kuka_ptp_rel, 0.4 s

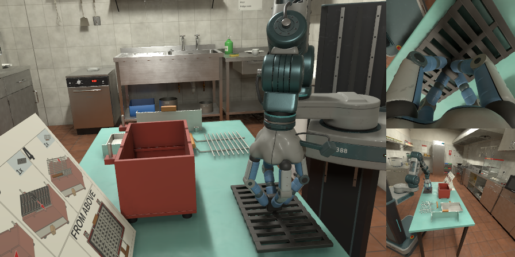R joints 76 -80 18 126 1 36 65, 411 -144 48, 0 -1 -100, 48 -88 1, 25, tips 0 -22 157, 13 0 155, 0 21 158, -14 0 155. Torso joints 571. Base. Camera 1006 -55 400, -86 -39 -31, -40 91 -4

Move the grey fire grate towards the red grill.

PTP_REL {A1 -0.42, A2 0.46, A3 2.55, A4 0.16, A5 -0.05, A6 -2.67, A7 0.03}
GRIP(9.8)
SET_thumb({thumb_x 0.0, thumb_y -5.8, thumb_z 5.7})
SET_index({index_x 7.0, index_y 0.0, index_z 6.1})
SET_middle({middle_x 0.0, middle_y 8.0, middle_z 8.9})
SET_ring({ring_x -7.0, ring_y 0.0, ring_z 6.0})
